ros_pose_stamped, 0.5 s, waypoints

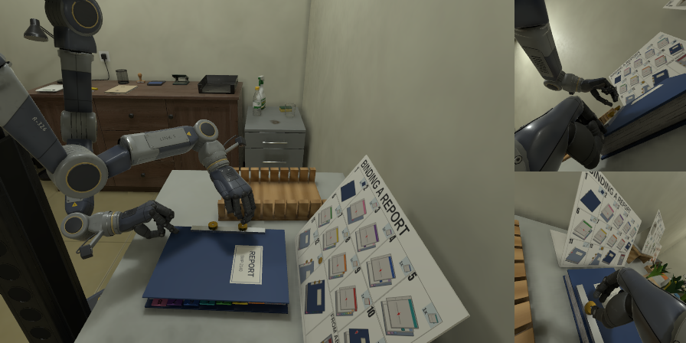R 509 -42 85, 11 -14 -98, 61 -77 17, 12, tips 16 33 124, 23 60 125, 6 60 125, -10 40 66, -21 39 59. L 326 -41 42, 81 9 -57, -57 -8 -82, 0, tips 21 -44 80, 17 -47 124, 6 -43 74, -10 -40 66, -22 -39 60. Base. Camera 519 -672 561, 4 88 -48, 100 -4 1
right_pose: {position: {x: 0.5085, y: -0.0420, z: 0.0852}, orientation: {x: 0.941, y: 0.327, z: 0.030, w: 0.082}}
right_gripper: {position: 0.0118}
right_thumb: {thumb_x: 0.0155, thumb_y: 0.0334, thumb_z: 0.1245}
right_index: {index_x: 0.0233, index_y: 0.0600, index_z: 0.1249}
right_middle: {middle_x: 0.0062, middle_y: 0.0603, middle_z: 0.1254}
right_ring: {ring_x: -0.0099, ring_y: 0.0400, ring_z: 0.0662}
right_little: {little_x: -0.0214, little_y: 0.0393, little_z: 0.0593}
left_pose: {position: {x: 0.3258, y: -0.0409, z: 0.0419}, orientation: {x: -0.666, y: 0.586, z: -0.311, w: 0.341}}
left_gripper: {position: 0.0000}
left_thumb: {thumb_x: 0.0214, thumb_y: -0.0437, thumb_z: 0.0803}
left_index: {index_x: 0.0173, index_y: -0.0469, index_z: 0.1242}
left_middle: {middle_x: 0.0064, middle_y: -0.0433, middle_z: 0.0744}
left_ring: {ring_x: -0.0101, ring_y: -0.0398, ring_z: 0.0664}
left_little: {little_x: -0.0223, little_y: -0.0387, little_z: 0.0598}
base: {forward: 0.0000, left: 0.0000, turn_left: 0.000}

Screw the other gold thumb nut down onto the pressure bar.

right_pose: {position: {x: 0.5086, y: -0.0425, z: 0.0856}, orientation: {x: 0.941, y: 0.327, z: 0.029, w: 0.082}}
right_gripper: {position: 0.0419}
right_thumb: {thumb_x: 0.0149, thumb_y: 0.0184, thumb_z: 0.1245}
right_index: {index_x: 0.0234, index_y: 0.0752, index_z: 0.1255}
right_middle: {middle_x: 0.0062, middle_y: 0.0753, middle_z: 0.1254}
right_ring: {ring_x: -0.0100, ring_y: 0.0400, ring_z: 0.0664}
right_little: {little_x: -0.0212, little_y: 0.0393, little_z: 0.0593}
left_pose: {position: {x: 0.3253, y: -0.0387, z: 0.0336}, orientation: {x: -0.667, y: 0.590, z: -0.303, w: 0.339}}
left_thumb: {thumb_x: 0.0214, thumb_y: -0.0439, thumb_z: 0.0800}
left_index: {index_x: 0.0233, index_y: -0.0260, index_z: 0.1133}
left_middle: {middle_x: 0.0064, middle_y: -0.0433, middle_z: 0.0743}
left_ring: {ring_x: -0.0101, ring_y: -0.0398, ring_z: 0.0663}
left_little: {little_x: -0.0222, little_y: -0.0388, little_z: 0.0597}
base: {forward: 0.0000, left: -0.0001, turn_left: 0.000}
